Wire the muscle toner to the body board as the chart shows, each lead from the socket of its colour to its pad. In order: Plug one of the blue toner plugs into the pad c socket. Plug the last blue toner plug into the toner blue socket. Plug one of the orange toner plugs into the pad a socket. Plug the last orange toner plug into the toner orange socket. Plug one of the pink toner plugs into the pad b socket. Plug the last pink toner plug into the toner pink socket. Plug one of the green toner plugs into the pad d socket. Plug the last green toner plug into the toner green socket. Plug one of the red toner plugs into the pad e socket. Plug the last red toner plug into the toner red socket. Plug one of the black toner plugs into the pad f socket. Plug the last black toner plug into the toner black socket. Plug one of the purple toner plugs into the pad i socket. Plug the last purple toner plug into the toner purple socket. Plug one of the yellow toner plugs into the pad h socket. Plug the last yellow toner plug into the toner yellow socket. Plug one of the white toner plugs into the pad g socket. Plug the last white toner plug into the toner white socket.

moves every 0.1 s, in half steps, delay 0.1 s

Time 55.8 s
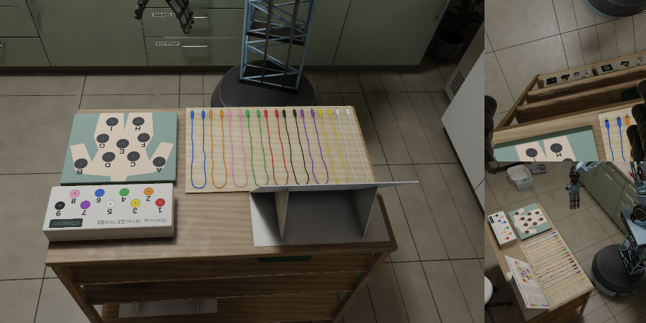C553 R446731574500600500597500478152t500408676i530590678m500590678r470590678e497586645

hold
R500496500
R500486500e500486500
R500472500e500472500
R500460500e500462500
R500452500e505456503
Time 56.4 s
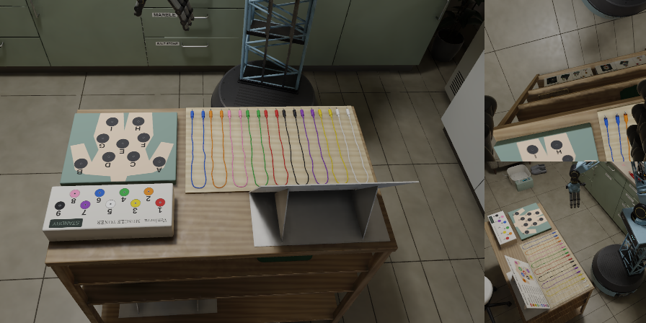C553 R446725574500600500597500478152t500408676i530590678m500590678r470590678e498580645

R500450500e504456501
R500456500e500458500
R500458500e500458500
R500460500e500458500
R500460500e500460500
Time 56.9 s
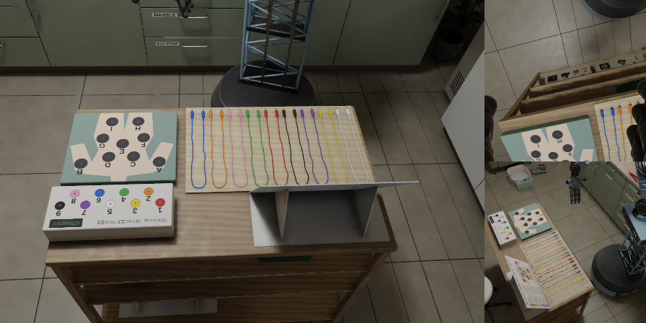C553 R446713574500600500597500478152t500408676i530590678m500590678r470590678e498571645

R500460500e500460500
R500462500e498460500
R500458500e500458500
R500458500e500458500
R502460500e500458500
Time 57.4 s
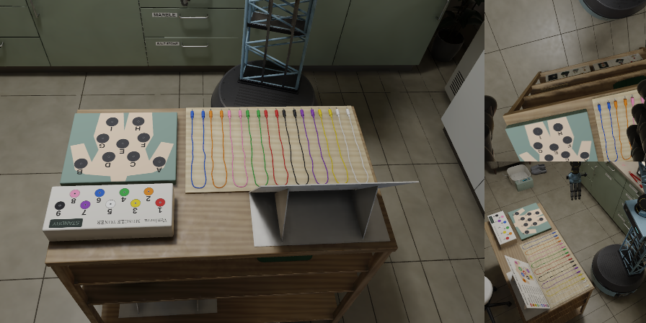C553 R446702573500600500597500478152t500408676i530590678m500590678r470590678e498560645

R502466502e496462499
R500474500e493466497
hold
hold
hold
